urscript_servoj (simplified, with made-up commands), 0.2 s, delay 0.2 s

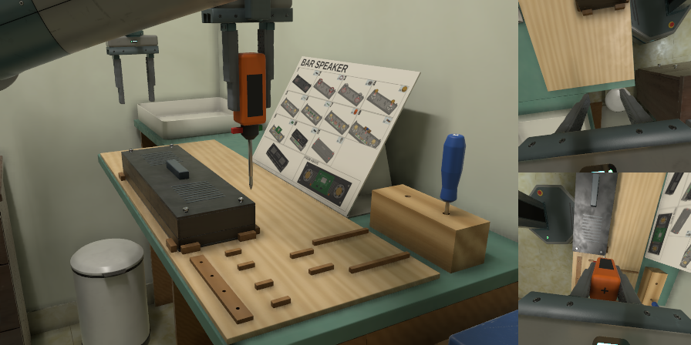R joints 112 49 -91 115 -70 98 -14, 514 -243 1038, 0 -1 -100, 99 -14 1, 42. L joints 96 62 -85 102 95 -100 -57, 574 411 952, 0 0 -100, -99 14 0, 70. Torso joints 610. Base. Camera 97 -878 1167, 54 78 -31, 82 -57 -1
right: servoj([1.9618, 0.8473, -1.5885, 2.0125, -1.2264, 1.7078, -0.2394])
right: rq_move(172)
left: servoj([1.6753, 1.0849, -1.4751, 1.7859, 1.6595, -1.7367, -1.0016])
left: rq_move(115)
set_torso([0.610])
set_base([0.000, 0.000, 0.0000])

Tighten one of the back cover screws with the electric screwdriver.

right: servoj([1.9633, 0.8448, -1.5794, 2.0478, -1.2057, 1.7002, -0.1995])
right: rq_move(206)
set_base([0.000, 0.000, -0.0001])
